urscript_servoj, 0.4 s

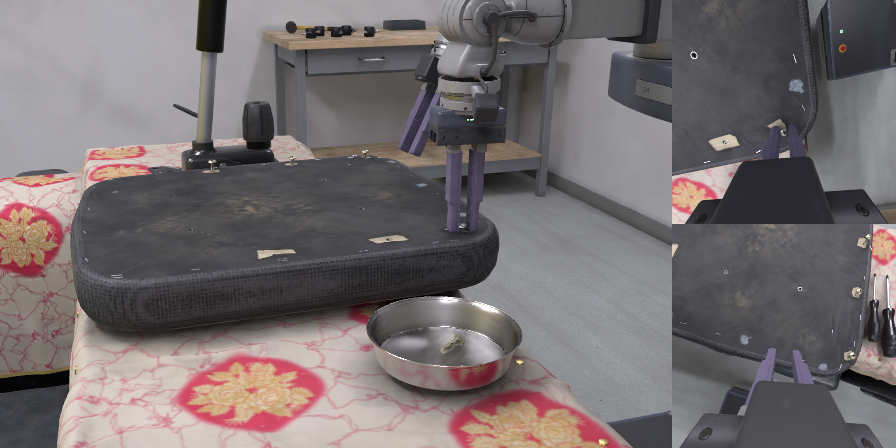R joints -12 21 25 0 -62 0, 596 -54 112, 46 10 -88, 21 -98 0, 22. L joints 6 95 95 0 -90 -103, 638 228 84, 0 0 -100, -99 12 0, 12. Torso joints 693. Camera 1019 1029 378, -25 -91 -32, -96 27 -1
servoj([-0.2080, 0.021, 0.025, 0.0019, -1.0795, -0.0033]) # right
rq_move(184) # right
servoj([0.0975, 0.095, 0.095, 0.0004, -1.5702, -1.7892]) # left
rq_move(218) # left
set_torso([0.693])

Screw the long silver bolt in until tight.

servoj([0.0972, 0.095, 0.095, -0.0014, -1.5649, -2.7124]) # left
rq_move(227) # left
